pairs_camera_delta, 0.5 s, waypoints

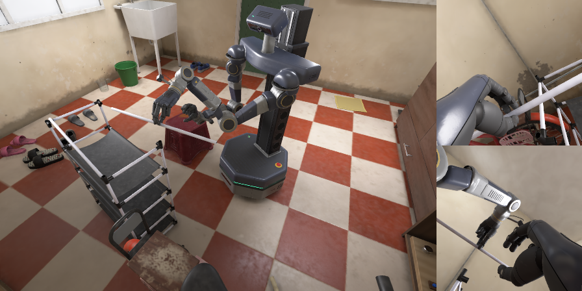R -176 -158 1168, -39 51 -77, 12 -80 -59, 31, tips 15 24 125, 23 70 126, 7 70 125, -10 40 66, -21 39 59. L -252 -100 909, -25 93 28, 32 -19 93, 7, tips 14 -32 125, 24 -53 126, 6 -54 124, -10 -43 56, -22 -42 51. Base. Camera 1392, 1 -74 -67

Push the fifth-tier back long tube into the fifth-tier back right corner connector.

R: position x=+0 y=+0 z=+0 grip=-1 thumb thumb_x=+0 thumb_y=+0 thumb_z=+0 ring ring_x=+0 ring_y=+0 ring_z=+0 little little_x=-1 little_y=+1 little_z=-1 | L: position x=+0 y=+0 z=+0 rotation rx=+0.0 ry=+0.0 rz=+0.1 grip=-7 thumb thumb_x=+2 thumb_y=-12 thumb_z=-3 index index_x=-1 index_y=+6 index_z=-2 middle middle_x=+0 middle_y=+5 middle_z=-2 ring ring_x=+0 ring_y=+1 ring_z=+0 little little_x=+1 little_y=+1 little_z=+1 | base forward=+65 left=-35 turn_left=-11.0
